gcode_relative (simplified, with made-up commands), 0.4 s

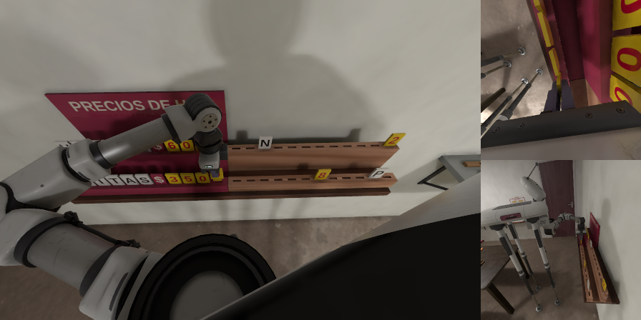R 559 -80 959, -1 0 -100, 93 -37 -1, 5. Base. Head -23 52. Camera 239 -29 1425, 56 -24 -79, -39 -92 0

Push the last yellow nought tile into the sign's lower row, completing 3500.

G91 G1 X-0.8 Y1.0 Z-5.7 A0.0 B0.0 C0.0 S0.1
